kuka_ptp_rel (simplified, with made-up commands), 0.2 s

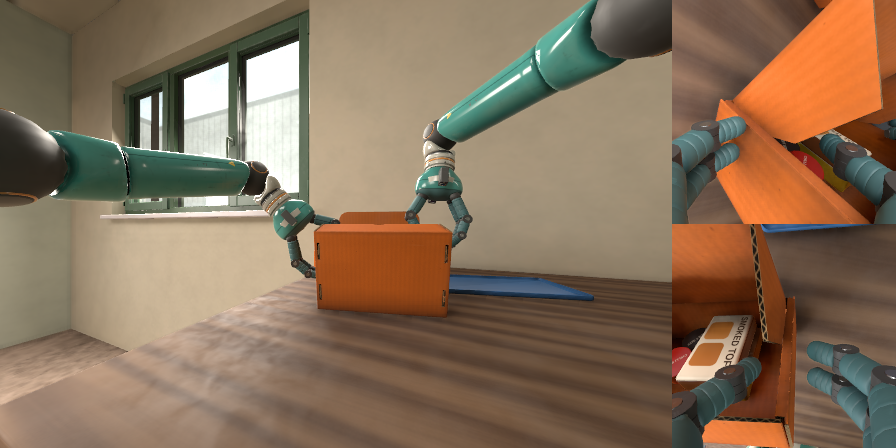R joints 135 47 -117 45 -40 94 -61, 624 -195 131, -23 15 -96, -20 -97 -10, 35, tips 0 -27 146, 12 26 147, -12 26 147. L joints 102 44 -56 62 -67 70 -56, 654 11 89, 2 -70 -71, 1 -71 70, 59, tips 0 37 145, 12 -37 146, -12 -43 146. Torso joints 365. Base. Head 0 0. Camera 182 1 160, 100 0 0, 0 -100 0

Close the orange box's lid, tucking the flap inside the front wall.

R: PTP_REL {A1 -1.11, A2 -1.63, A3 -2.94, A4 -1.54, A5 3.44, A6 0.71, A7 -1.26}
R: GRIP(35.4)
L: PTP_REL {A1 -0.25, A2 -0.12, A3 -0.04, A4 -0.15, A5 0.01, A6 -0.08, A7 -0.20}
L: GRIP(44.8)
L: SET_thumb({thumb_x 0.0, thumb_y 1.0, thumb_z -0.1})
L: SET_index({index_x 0.0, index_y -2.2, index_z 0.0})
L: SET_middle({middle_x 0.0, middle_y -1.7, middle_z 0.1})
SET_torso({t1 1.6})
